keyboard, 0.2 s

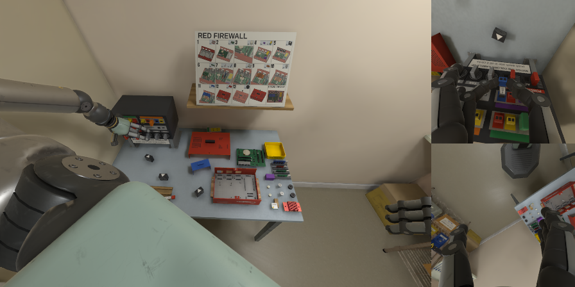R 410 326 46, 0 100 0, -83 0 56, 126, tips 0 -75 145, 23 74 147, 0 74 147, -23 74 147. L -426 592 556, 10 92 37, -99 8 6, 10, tips 0 14 145, 23 -78 145, 0 -14 147, -23 -78 145. Base. Camera 1655, 0 76 64, 100 0 0

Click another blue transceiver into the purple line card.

L> r1 w2 e1 l1 x10
